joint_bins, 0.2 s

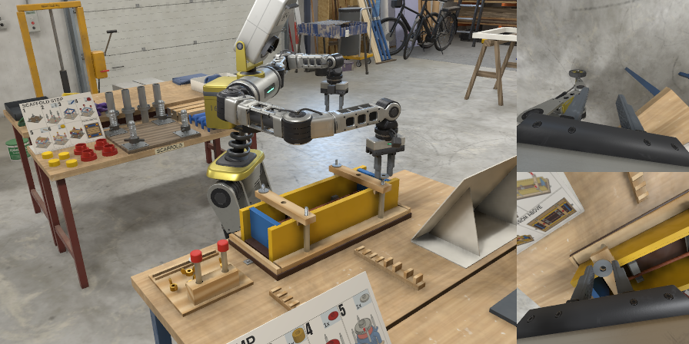R joints 86 31 -82 72 -95 94 91, 546 -187 995, 0 0 -100, -77 -64 0, 33. L joints 85 102 -78 130 -84 95 110, 269 399 1031, 0 0 -100, 99 -15 0, 50. Torso joints 451. Base. Camera 669 -1622 1604, -33 86 -39, 94 34 -5

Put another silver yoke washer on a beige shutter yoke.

127 128 127 130 126 126 130 0 128 128 128 128 128 128 128 117 128 128 128 128
